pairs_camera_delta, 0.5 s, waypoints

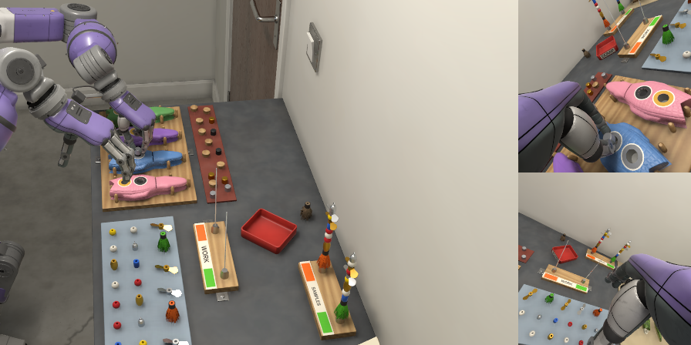R -289 -15 1207, -6 76 65, 100 9 -2, 96, tips 15 -12 123, 21 106 124, 4 106 125, -13 107 122. L -288 -59 1625, -6 76 64, -95 -25 21, 3, tips 15 -33 124, 16 -58 126, 6 -45 63, -10 -42 56. Base. Camera 1088, 6 -76 -65

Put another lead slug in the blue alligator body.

R: position x=+0 y=+0 z=+0 | L: position x=+0 y=+5 z=+4 grip=-3 thumb thumb_x=+1 thumb_y=-11 thumb_z=-3 index index_x=+2 index_y=+12 index_z=-4 middle middle_x=+0 middle_y=+0 middle_z=+0 ring ring_x=+0 ring_y=+0 ring_z=+0 | base forward=+0 left=+0 turn_left=+0.0
